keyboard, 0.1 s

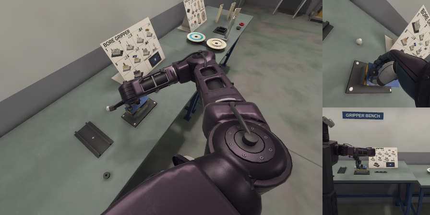R -163 518 349, 5 99 -9, -49 11 87, 21, tips 11 20 104, 20 53 105, 5 54 105, -8 33 49, -18 33 44. Base. Camera 617, 0 83 56, 100 0 0

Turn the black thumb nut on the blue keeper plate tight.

> q9 z6 thumb 0 -2 0 index 0 2 0 middle 0 2 0
